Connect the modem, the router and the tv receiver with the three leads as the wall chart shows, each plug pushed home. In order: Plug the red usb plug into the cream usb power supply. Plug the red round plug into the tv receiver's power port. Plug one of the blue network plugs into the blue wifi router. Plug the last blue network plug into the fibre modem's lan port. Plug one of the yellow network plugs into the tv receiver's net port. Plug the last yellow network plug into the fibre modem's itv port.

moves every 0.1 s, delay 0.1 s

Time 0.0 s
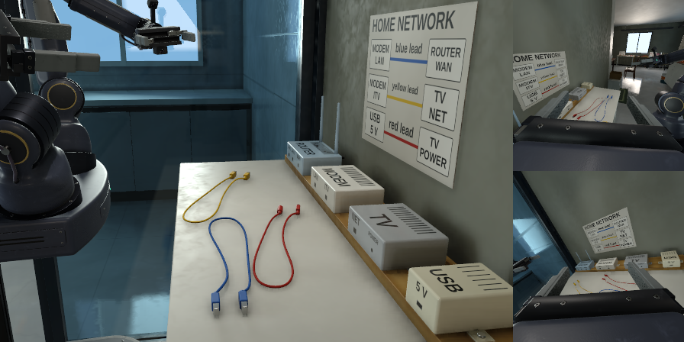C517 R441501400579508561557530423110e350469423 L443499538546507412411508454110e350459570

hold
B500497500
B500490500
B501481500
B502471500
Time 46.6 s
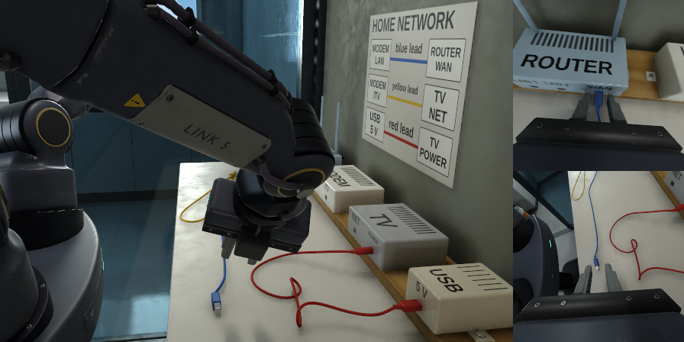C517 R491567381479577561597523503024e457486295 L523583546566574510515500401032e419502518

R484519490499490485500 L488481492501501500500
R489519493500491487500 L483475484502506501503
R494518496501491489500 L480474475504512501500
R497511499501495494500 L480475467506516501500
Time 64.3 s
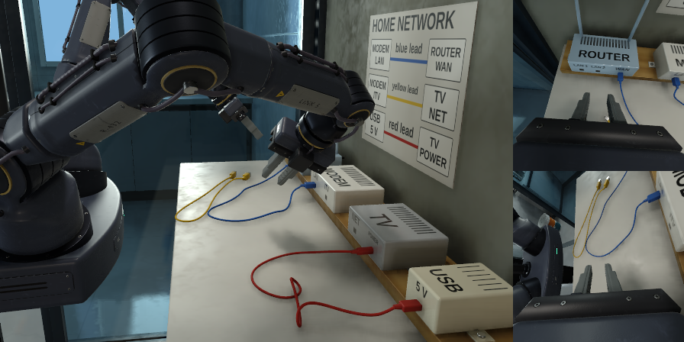C517 R504563459453571552587547515024e476500377 L498564562564576510515500401032e407464542

B503536500
B502524500
B501511500
hold
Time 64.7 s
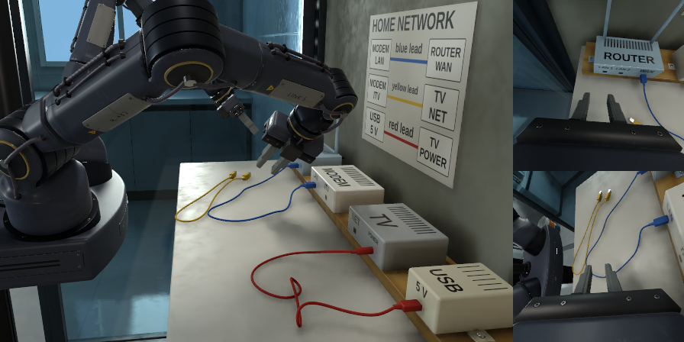C517 R502563474453571552587547515024e474500392 L496564578564576510515500401032e404464557

hold
hold
hold
hold
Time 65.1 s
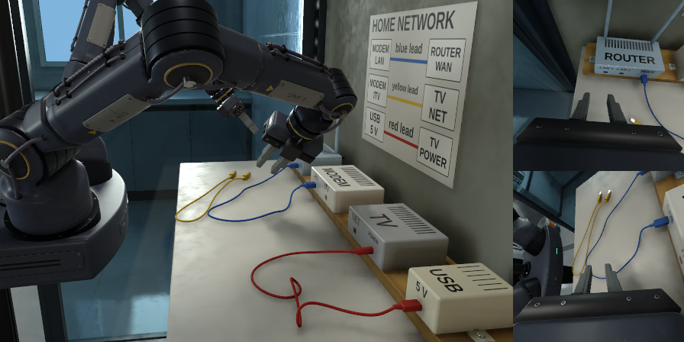C517 R502563474453571552587547515024e474500392 L496564578564576510515501401032e404464558

hold
R496499501500505501510 L498500496500508500492
R493498503500510503500 L497500492500516500500
R491497505500513504500 L498500492500520500500
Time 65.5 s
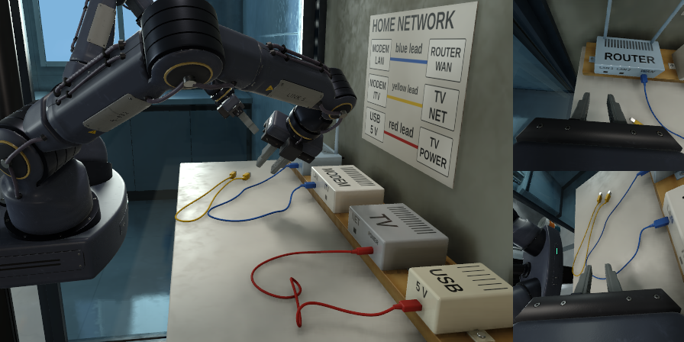C517 R501563474453571553587547513024e473500392 L496564577564576508511500401032e404465560

R491497505500513504500 L500500490500520500500
R492498505500512503500 L501501490500520501500
R493498504500512503500 L501501490500520501500
R492498504500512504500 L501502490500520500500
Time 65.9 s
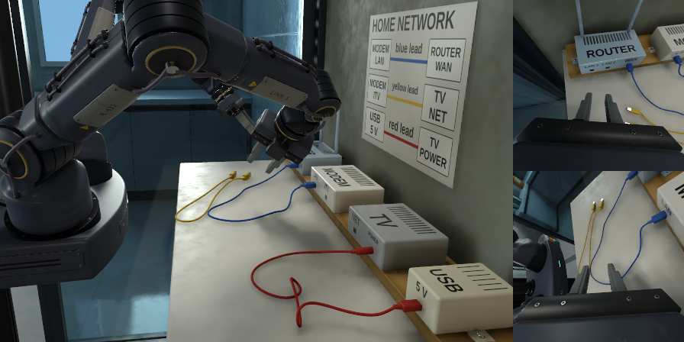C517 R498562477460569561585552498034e469496389 L496565573563577490483501401024e400468568

R492497505501512504500 L500502490500520500500
R492497505501512503500 L500502491500519500500
R492497505501513503500e490494492 L501502491500520500500
R492497505501513503500 L501503492500520500500
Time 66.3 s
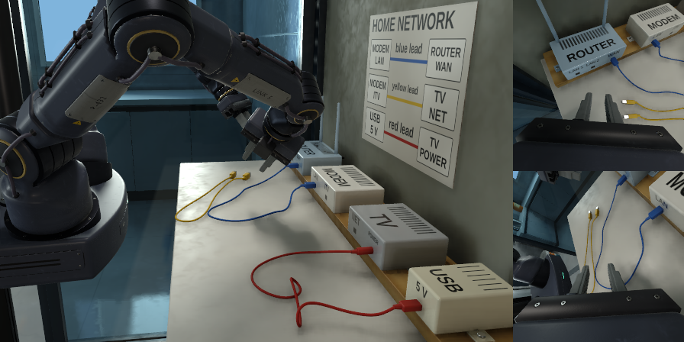C517 R495562479467566567581556484034e465492387 L497566570558577473456501410024e402472573

R493498504502512503500 L500503492500520501500
R493497504502512503500 L500502492500519501500
R492498504502512504500 L500502492500520500500
R492497505502512503500 L500503492500520500500
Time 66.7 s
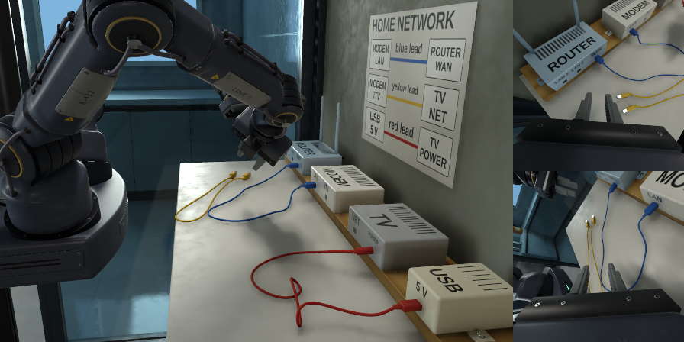C517 R493561481477564574574560471034e460489384 L497567566547578458433500426024e406477577

R493497505502512503500 L499504493501520500500
R493497505502512503500 L500504493501520500500
R493497504502513503500 L499504493501520500500
R493498504502513503500 L499505493500520501500
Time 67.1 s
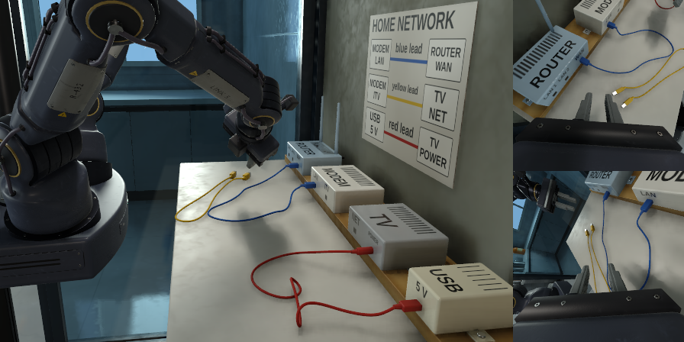C517 R490560483487561578565564461034e456486382 L497569564534578447415501448024e412482581

R493497504503512502500 L499504494500519501500
R493497504503512502500 L499505495500519500500
R493497504503512502500 L498505495501520500500e516518505
R492497504503512502500 L498506496501520500500e517518504
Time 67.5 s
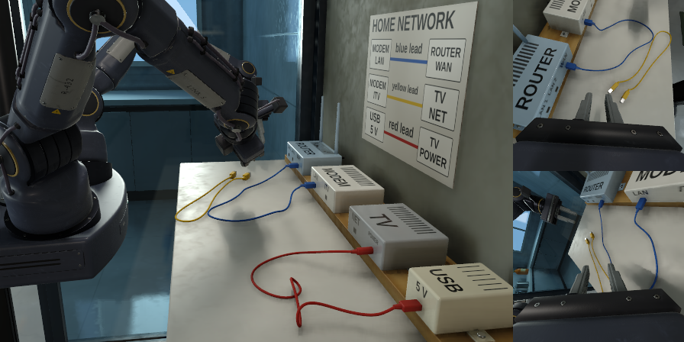C517 R488559485500558582555568452034e452484381 L497571561517578440404500473024e419488582

R493498504503512502500 L498506497501520500500
R493497504503512502500 L498506497500519500500
R493497504504512502500 L497506498500519500500
R493497504504513501500 L497506498501520500500
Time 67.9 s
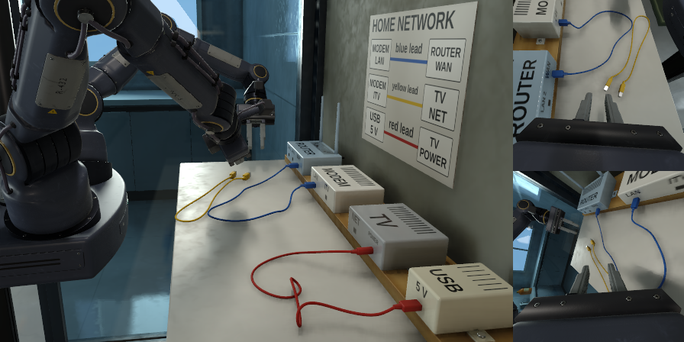C517 R485558487512555583544572446034e449484378 L497573560500579438400500501024e426495583

R493498504503512501500 L497506499501520500500
R493497504503512501500 L497506499501520500500
R494497503504512501500 L496506500500519500500
R496498501 L497503500500512499500
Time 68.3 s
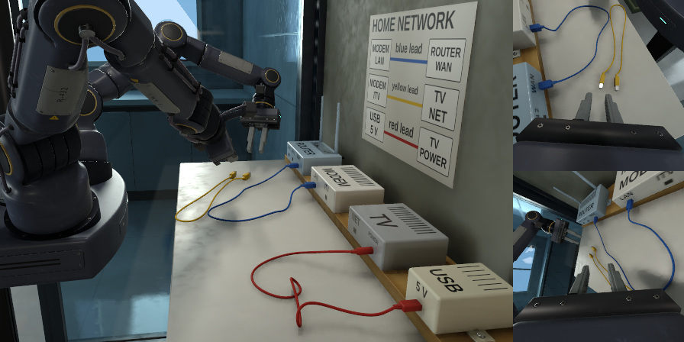C517 R482557488526551582533575443034e450488375 L496576560482579442404500529024e434501582

R497499500501503500500 L498501500
hold
R499500500500500500500
L499501498
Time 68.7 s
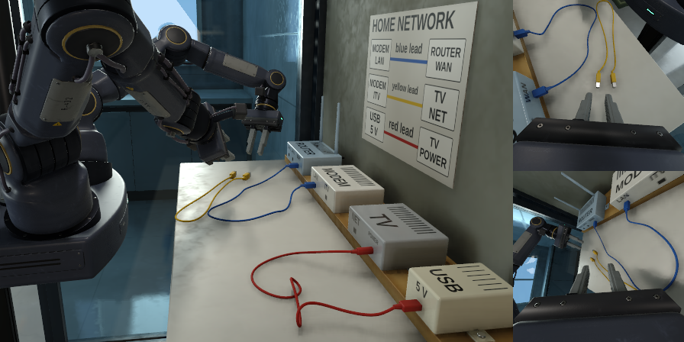C517 R481557489531549581528577442034e451491373 L495577560477579444408501539024e436503581

L497507493
L495513486
L493517483500499500500
L493518484
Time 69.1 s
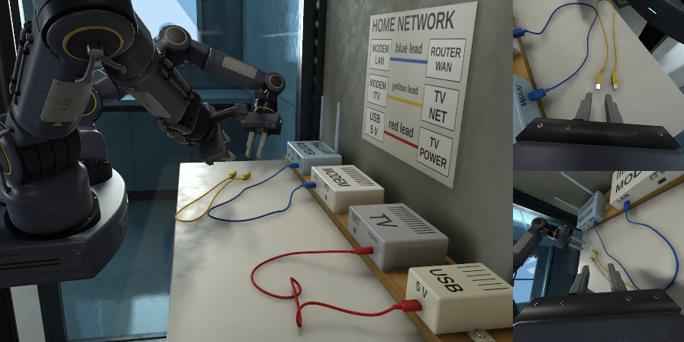C517 R482557489531549581528577443034e452491373 L494580557477579444408501539024e436503581

L494517488
R499499500 L496515490
L498513494
L498510496
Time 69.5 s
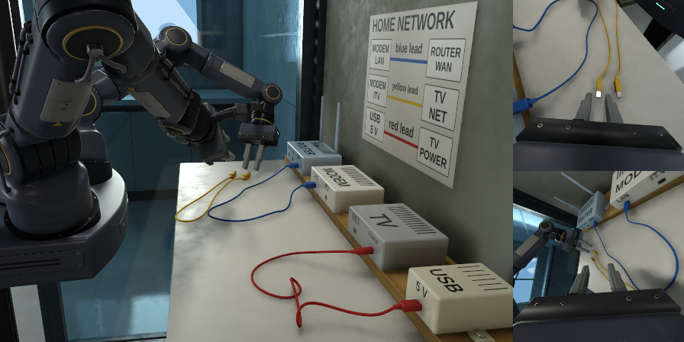C517 R482557489531549581528577443034e452491373 L492587552477579444408501539024e436504581

L499505499
hold
hold
L499499500500500500476
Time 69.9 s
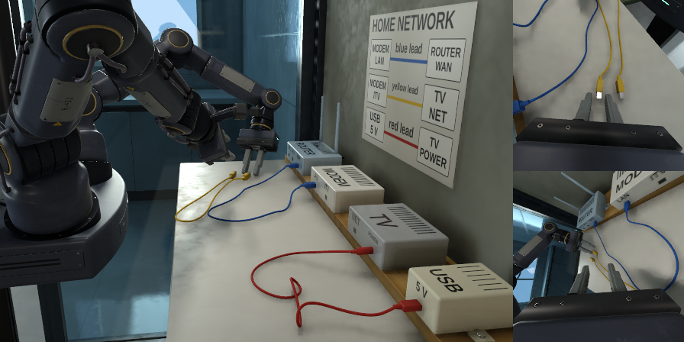C517 R482557489531549581528577443034e452491373 L492590551477579444408501539024e437505581

hold
hold
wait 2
L499500499
hold
